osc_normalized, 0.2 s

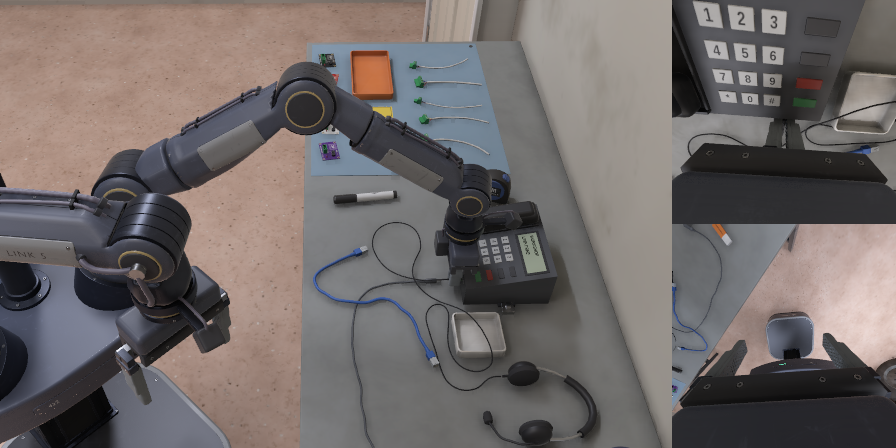R 445 30 1130, 0 0 -100, 0 -100 0, 110. L 474 587 830, 1 0 -100, 71 -71 1, 5. Camera 919 -198 1888, -48 50 -72, 72 69 0

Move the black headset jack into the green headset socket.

[-0.003, -0.002, 0.001, 0.000, 0.000, 0.000, -1.00, -0.004, -0.002, -0.001, 0.002, -0.002, 0.014, 0.35]
